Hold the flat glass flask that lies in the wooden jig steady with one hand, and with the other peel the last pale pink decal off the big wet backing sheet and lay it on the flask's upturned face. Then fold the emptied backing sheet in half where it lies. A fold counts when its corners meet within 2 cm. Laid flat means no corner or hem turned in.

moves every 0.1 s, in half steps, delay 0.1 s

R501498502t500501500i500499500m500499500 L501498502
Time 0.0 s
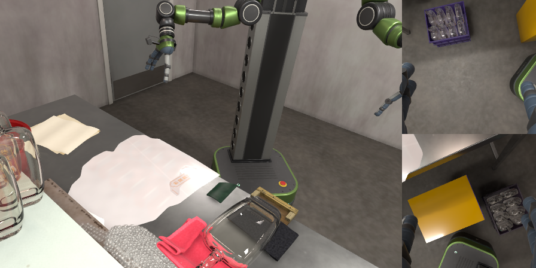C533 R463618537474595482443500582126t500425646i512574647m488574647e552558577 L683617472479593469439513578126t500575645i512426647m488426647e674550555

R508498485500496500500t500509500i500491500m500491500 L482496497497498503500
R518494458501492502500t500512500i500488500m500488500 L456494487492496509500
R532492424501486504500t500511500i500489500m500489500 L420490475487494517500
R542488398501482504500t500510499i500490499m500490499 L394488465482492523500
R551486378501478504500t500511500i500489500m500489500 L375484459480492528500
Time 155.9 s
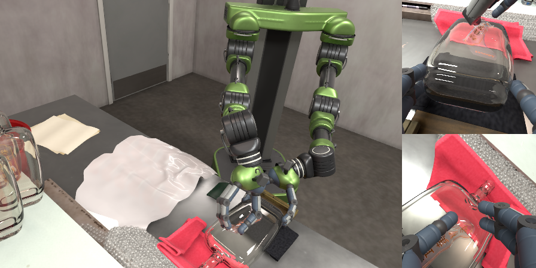C533 R532640366471567431410458497025t500478646i512520647m488520647e541622486 L557652391446535424418500558103t500561646i512441647m488440647e630629506

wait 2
R502500499
R503500495
R504500492
R506500492
R506500492
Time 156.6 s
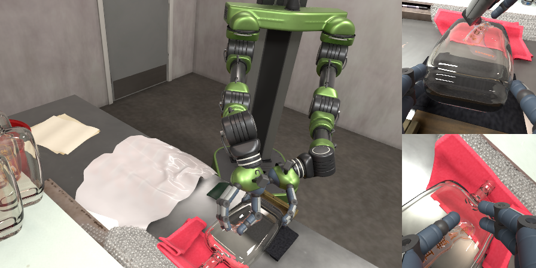C533 R532641366471567432409458497022t500480645i512520647m488520647e541621486 L557652392446535424418500558103t500560646i512441647m488440647e630629506

R506500492t500498501
R506498492t500497501
R506498492
hold
Rt500496501
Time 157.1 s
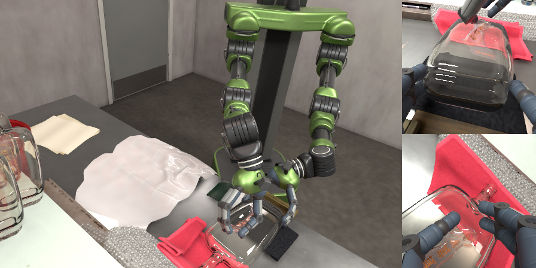C533 R532641363471567432409458497022t500480645i512520647m488520647e541617485 L557652392446535424418500558103t500560646i512441647m488440647e630629506

hold
hold
R501486510
R500476519
R497472535
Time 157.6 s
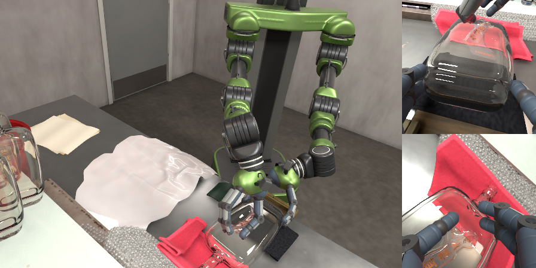C533 R533640363471567432409458497025t500478646i512520647m488520647e541616484 L557652391446535424418500558103t500561646i512441647m488440647e630629506

R492480547t500501500
R493496544
R496508533
R499516517
R501518508
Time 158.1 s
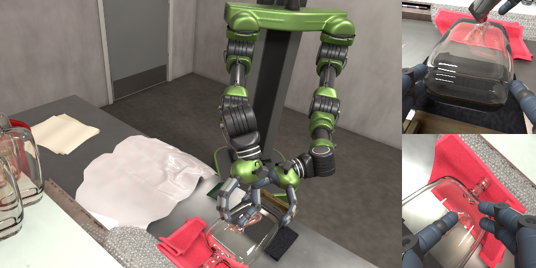C533 R532638370471567431410458497025t500478646i512520647m488520647e541627487 L557652391446535424418500558103t500561646i512441647m488440647e630629506

R499514504
hold
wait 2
Rt500501499
hold
R503492501
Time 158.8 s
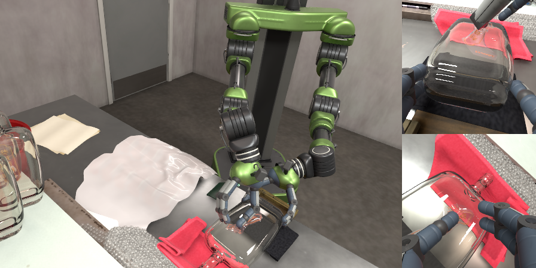C533 R531640371471567432409458497024t500479646i512520647m488520647e540629488 L557652392446535424418500558103t500561646i512441647m488440647e630629506

R504478501
R515470499t500499500
R530470494
R544474492
R551480490
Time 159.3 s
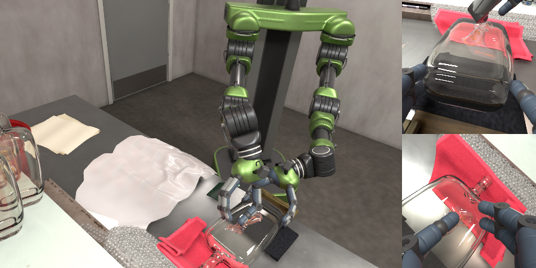C533 R533637370471567432409458497024t500479645i512520647m488520647e541627487 L557652391446535424418500558103t500560646i512441647m488440647e630629506

R546486491
hold
hold
R504498501
hold
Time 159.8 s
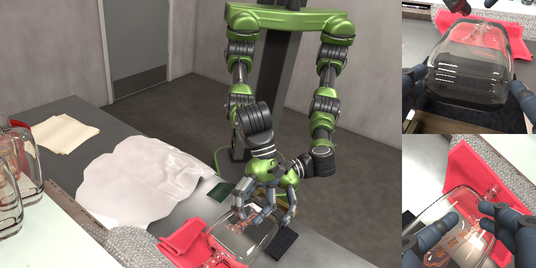C533 R540635368471567432410457497024t500479645i512520647m488520647e545624486 L557652391446535424418500558103t500561646i512441647m488440647e630629506

hold
R489478518 Lt500493501i500505500m500506500
R476458537 Lt500498500i500502500m500502500
R458442558 Lt500501500i500499500m500499500
R448440574499504498500 Lt500502500i500498500m500498500
R436452593499512496500 Lt500503500i500496500m500496500
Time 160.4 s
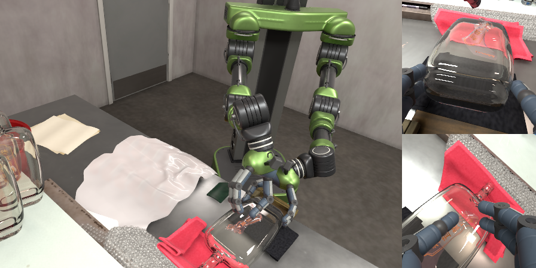C533 R537630372471567431410458497024t500479645i512520647m488520647e543626486 L557652391446535424418500558104t500562645i512441647m488439646e630629506

R426466608496518493500 Lt500504500i500495500m500496500
R420480621495524491500 Lt500511500i500488500m500489500
R417484626495526491500 Lt500510500
R416488628495526491500 Li500492500m500493500
R416488628495526491500
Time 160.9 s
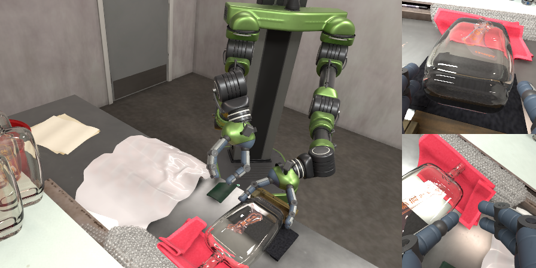C533 R522624393466566433408462508024t500479645i512520647m488520647e536640493 L557652391446536424418500558126t500572645i512429647m488428646e630629506

R416488628496526489500 Lt500501500
R415488627496528489500 L504496507
R419490619494526489500 L512490517
R442494586496520493500 L519486527
R467496548 L519486527
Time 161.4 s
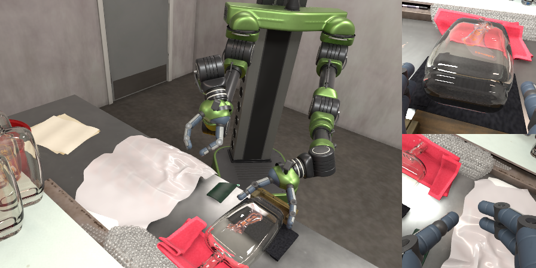C533 R505621418460566437409469526024t500479645i512520647m488520647e526652501 L557652392446536424418500558126t500575645i512426647m488426646e631631506

hold
hold
hold
hold
hold
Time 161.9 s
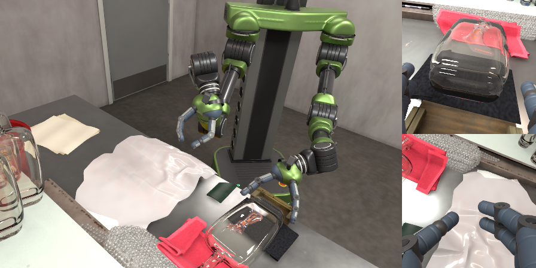C533 R501621424458566438409471531024t500479645i512520647m488520647e523654504 L560651395446536424418500558126t500575645i512426647m488426646e632639509

hold
hold
L501498502
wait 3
R479506513498500494500t500496501i500505500m500505500 L517492526t500495500i500504500m500505500
R453514524496502487500t500487501i500513500m500513500 L533488550t500487500i500512500m500513500
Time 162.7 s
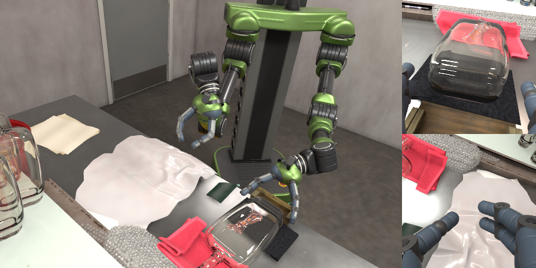C533 R501621424458566438409471531024t500479645i512520647m488520647e523654504 L559651395446535424418500558126t500575645i512426647m488426646e632639509

R420524539493504477500t500488500 L546484577m500512500
R400530547490504470500 L545482593497502499500t500489500i500510500m500511500
R390534555489504466500 L525484595490506495500t500488500i500511500m500512500
R387538560491504465500 L502488590480510490500t500488500i500511500m500512500
R388538564490506463500 L474492582472514484500t500489500i500511500m500512500
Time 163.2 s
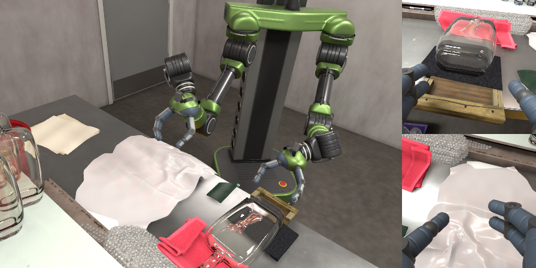C533 R484627431468570436407489534049t500466645i512532647m488533647e512657512 L566648410445534424419502559095t500557646i512443647m488445647e636656518

R390538570489506461500 L454494578466516480500t500489500i500511500m500512500
R395536576487506460500 L443494577463518478500t500488500i500511500m500512500
R396536582487506460500 L437496577462518479500t500488500i500511500m500512500
R400536587487506460500 L436494575462520479500t500488500i500511500m500512500
R403536589487506460500 L434496574462518479500t500488500i500512500m500512500
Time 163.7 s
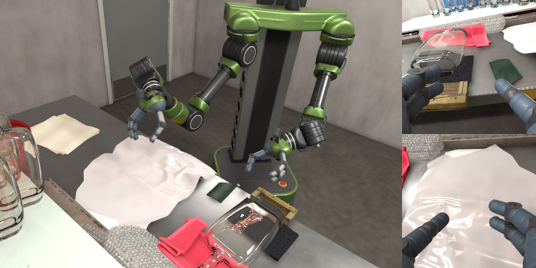C533 R463635445485571431409517538049t500466645i512533647m488533647e499662528 L557647425441524423428528564061t500539646i512459647m488463647e634666528

R403536589489506459500 L434494574462518479500t500488500i500512500m500512500
R403536589489506459500 L434496574463518478500t500488500i500513500m500511500
R403536589489506459500 L436496575463518478500t500494500i500511500m500505500
R405536590487506460500 L436496574463518478500t500495500i500506500m500504500
R406536587487506460500 L436496574462518479500t500497499i500502499
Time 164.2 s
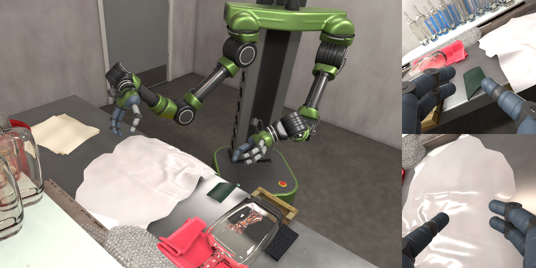C533 R443643463502567426419545538049t500466645i512533647m488533647e490664543 L543646440434513426442554561030t500524646i512476647m488477647e629670535

R412534584488506462500 L433498572462520479500t500493498i500503499m500506499
R423530574489506468500 L429500574463518478500t500499500i500502500m500501500
R441522557494506475500 L425504573463518478500t500501501i500501500
R464514537497504484500 L419508573463518478500t500503501
L414514572462518479500
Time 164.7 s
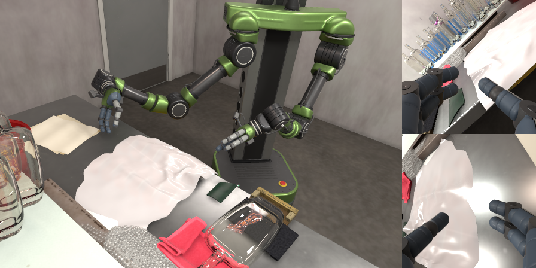C533 R427649477514559421434565537049t500466645i512533647m488533647e483662553 L528646455426505433460576550025t500521645i512479647m488479647e623673542

L410516572462518479500
L408520572462518479500
L406520573463518478500
L406518573463518478500
L406518573463518478500
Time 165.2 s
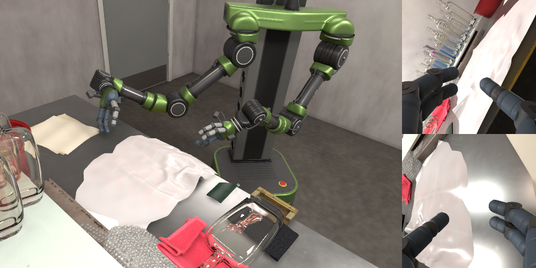C533 R426650479515559421436567538049t500466645i512533647m488533647e482662555 L509650469419500442478592532026t500522646i512479647m488479647e616672548

L406518573462518479500
L406520573462518479500
L407522570463518478500
L414526560469516483500
L423534546477512487500
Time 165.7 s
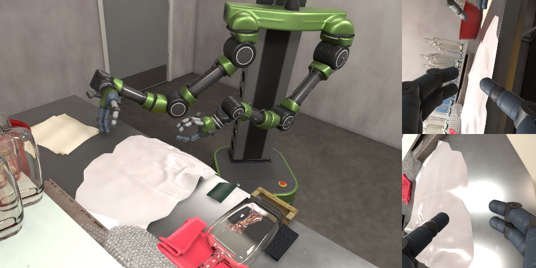C533 R426650479515559421436567538049t500466645i512533647m488533647e482662555 L490654483412499453495600508026t500522646i512479647m488479647e607669553

L438544529487506492500
L451546516
L471536507
hold
hold
